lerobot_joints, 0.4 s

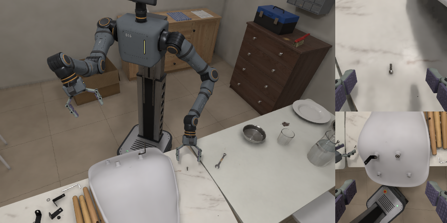R joints 66 -16 60 22 -115 166, 630 27 434, 5 47 -88, 65 -69 -33, 106. L joints -27 48 100 15 -36 -134, 440 466 54, 60 21 -77, 33 -94 0, 106. Torso joints 784. Camera 1198 553 1091, -71 -22 -67, -35 94 6
{"right_j1.pos": 66.4, "right_j2.pos": -16.0, "right_j3.pos": 59.6, "right_j4.pos": 22.1, "right_j5.pos": -114.8, "right_j6.pos": 166.0, "right_grip.pos": 100, "left_j1.pos": -27.3, "left_j2.pos": 47.6, "left_j3.pos": 99.8, "left_j4.pos": 15.2, "left_j5.pos": -36.4, "left_j6.pos": -134.4, "left_grip.pos": 100, "t1.pos": 783.7}

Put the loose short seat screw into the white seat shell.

{"right_j1.pos": 66.6, "right_j2.pos": -16.0, "right_j3.pos": 59.3, "right_j4.pos": 22.2, "right_j5.pos": -114.8, "right_j6.pos": 166.0, "right_grip.pos": 100, "left_j1.pos": -27.0, "left_j2.pos": 47.2, "left_j3.pos": 99.6, "left_j4.pos": 15.1, "left_j5.pos": -36.5, "left_j6.pos": -134.9, "left_grip.pos": 100, "t1.pos": 780.4}
